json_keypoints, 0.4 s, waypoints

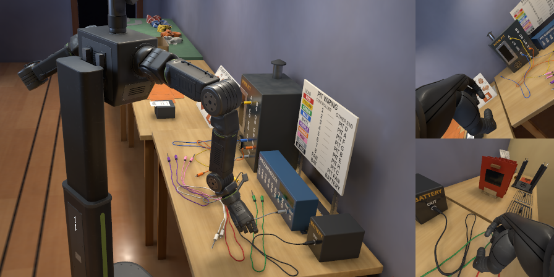R 156 -613 104, 46 -7 -88, -35 -93 -10, 14, tips 14 21 90, 15 58 92, 5 37 62, -8 34 55, -18 33 50. L 299 399 346, 31 -14 -94, -85 40 -34, 13, tips 14 -21 90, 14 -57 92, 5 -36 62, -8 -34 55, -18 -33 50. Base. Camera -831 -1379 994, 64 65 -42, 73 -68 5
{"right": {"points": [100.7, -604.0, 210.4, 162.1, -597.1, 106.2, 150.5, -628.4, 102.7], "thumb": [14.3, 21.1, 90.2], "index": [14.7, 58.0, 91.7], "middle": [5.2, 36.6, 62.5], "ring": [-8.0, 34.0, 55.4], "little": [-18.2, 32.8, 49.8]}, "left": {"points": [262.1, 415.5, 458.6, 284.9, 405.1, 340.1, 312.9, 392.0, 351.2], "thumb": [14.1, -21.3, 90.3], "index": [14.1, -57.4, 91.8], "middle": [5.2, -36.3, 62.4], "ring": [-8.2, -34.0, 55.4], "little": [-17.7, -32.8, 49.8]}, "base": [0.0, 0.0, 0.000]}

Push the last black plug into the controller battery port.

{"right": {"points": [170.2, -521.5, 213.0, 226.7, -490.2, 110.5, 230.8, -523.5, 108.1], "thumb": [14.4, 21.5, 90.3], "index": [14.8, 57.5, 91.7], "middle": [5.1, 36.6, 62.4], "ring": [-8.1, 34.0, 55.5], "little": [-17.9, 32.8, 49.1]}, "left": {"points": [262.8, 416.1, 458.2, 285.6, 405.6, 339.8, 313.5, 392.6, 350.7], "thumb": [14.2, -21.6, 90.3], "index": [13.8, -57.3, 91.7], "middle": [5.2, -36.2, 62.0], "ring": [-8.2, -34.1, 55.4], "little": [-17.5, -32.7, 49.8]}, "base": [-0.2, -0.2, 0.000]}
